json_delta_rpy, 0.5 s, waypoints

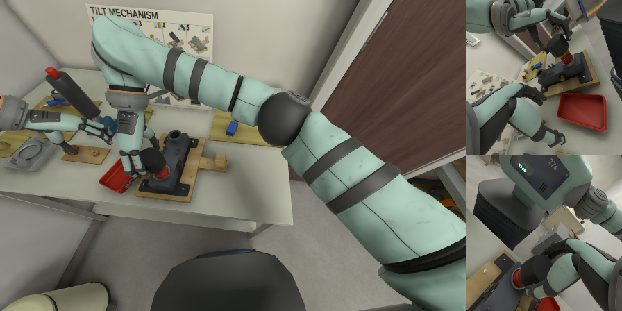R 412 154 134, 0 1 -100, -97 24 0, 56, tips 13 5 105, 20 74 105, 6 74 105. L 481 318 110, 0 0 -100, -39 92 0, 65, tips 13 -1 105, 20 -78 106, 5 -78 105. Base. Head -6 42. Camera 216 -5 441, 53 -8 -85, -10 -99 3

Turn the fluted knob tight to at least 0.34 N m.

{"right": {"position": {"x": 0.4, "y": -1.5, "z": 0.0}, "rotation": {"roll": -0.2, "pitch": -0.4, "yaw": -0.2}, "grip": 0.65, "thumb": {"thumb_x": 0.0, "thumb_y": 2.0, "thumb_z": 0.0}, "index": {"index_x": 0.0, "index_y": -3.0, "index_z": 0.0}, "middle": {"middle_x": 0.0, "middle_y": -3.0, "middle_z": 0.0}}, "left": {"position": {"x": 0.3, "y": -0.6, "z": 0.0}, "rotation": {"roll": 0.1, "pitch": 0.1, "yaw": -0.2}, "grip": 0.81, "thumb": {"thumb_x": 0.0, "thumb_y": 0.2, "thumb_z": -0.4}, "middle": {"middle_x": 0.0, "middle_y": -0.2, "middle_z": 0.0}}, "base": {"forward": 0.0, "left": -0.1, "turn_left": 0.0}, "head": {"pan": 0.1, "tilt": 0.0}}
